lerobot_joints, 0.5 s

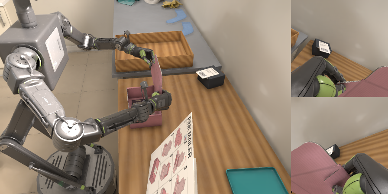R joints 60 46 -79 88 135 -14 10, 564 -64 947, -6 94 -35, 100 6 -3, 3, tips 15 32 123, 21 50 125, 6 51 125, -12 56 120, -28 56 108. L joints 13 46 -22 115 41 -31 87, 526 160 970, 34 -87 -35, -93 -38 3, 0, tips 15 -41 124, 22 -53 126, 4 -54 125, -13 -55 123, -27 -50 109. Torso joints 428. Base. Camera 510 -961 1639, -2 78 -62, 100 0 -3
{"right_j1.pos": 59.7, "right_j2.pos": 46.0, "right_j3.pos": -78.7, "right_j4.pos": 87.7, "right_j5.pos": 134.9, "right_j6.pos": -13.9, "right_j7.pos": 10.2, "right_grip.pos": 3, "right_thumb_x.pos": 14.8, "right_thumb_y.pos": 31.8, "right_thumb_z.pos": 122.9, "right_index_x.pos": 21.2, "right_index_y.pos": 49.6, "right_index_z.pos": 125.0, "right_middle_x.pos": 5.9, "right_middle_y.pos": 50.8, "right_middle_z.pos": 124.6, "right_ring_x.pos": -12.3, "right_ring_y.pos": 55.7, "right_ring_z.pos": 120.1, "right_little_x.pos": -27.5, "right_little_y.pos": 56.0, "right_little_z.pos": 108.3, "left_j1.pos": 13.4, "left_j2.pos": 45.8, "left_j3.pos": -22.2, "left_j4.pos": 114.8, "left_j5.pos": 40.9, "left_j6.pos": -31.3, "left_j7.pos": 86.9, "left_grip.pos": 0, "left_thumb_x.pos": 15.0, "left_thumb_y.pos": -40.6, "left_thumb_z.pos": 124.4, "left_index_x.pos": 21.6, "left_index_y.pos": -52.7, "left_index_z.pos": 125.7, "left_middle_x.pos": 4.4, "left_middle_y.pos": -54.4, "left_middle_z.pos": 125.0, "left_ring_x.pos": -12.9, "left_ring_y.pos": -54.6, "left_ring_z.pos": 122.5, "left_little_x.pos": -27.2, "left_little_y.pos": -49.7, "left_little_z.pos": 109.3, "t1.pos": 428.2, "forward.pos": 0.0, "left.pos": 0.0, "turn_left.pos": 0.0}

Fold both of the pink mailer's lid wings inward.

{"right_j1.pos": 59.7, "right_j2.pos": 45.8, "right_j3.pos": -78.9, "right_j4.pos": 87.8, "right_j5.pos": 134.9, "right_j6.pos": -13.8, "right_j7.pos": 10.3, "right_grip.pos": 0, "right_thumb_x.pos": 15.9, "right_thumb_y.pos": 63.9, "right_thumb_z.pos": 107.9, "right_index_x.pos": 18.2, "right_index_y.pos": 26.9, "right_index_z.pos": 112.0, "right_middle_x.pos": 4.9, "right_middle_y.pos": 37.9, "right_middle_z.pos": 116.7, "right_ring_x.pos": -12.3, "right_ring_y.pos": 53.4, "right_ring_z.pos": 120.1, "right_little_x.pos": -27.6, "right_little_y.pos": 55.9, "right_little_z.pos": 108.3, "left_j1.pos": 2.6, "left_j2.pos": 19.6, "left_j3.pos": -14.8, "left_j4.pos": 127.6, "left_j5.pos": -1.9, "left_j6.pos": -54.4, "left_j7.pos": 100.4, "left_grip.pos": 0, "left_thumb_x.pos": 18.2, "left_thumb_y.pos": -59.5, "left_thumb_z.pos": 117.3, "left_index_x.pos": 20.3, "left_index_y.pos": -41.7, "left_index_z.pos": 121.1, "left_middle_x.pos": 4.5, "left_middle_y.pos": -51.5, "left_middle_z.pos": 123.8, "left_ring_x.pos": -12.6, "left_ring_y.pos": -49.6, "left_ring_z.pos": 120.2, "left_little_x.pos": -27.1, "left_little_y.pos": -49.6, "left_little_z.pos": 109.3, "t1.pos": 428.3, "forward.pos": 0.0, "left.pos": -0.1, "turn_left.pos": 0.0}
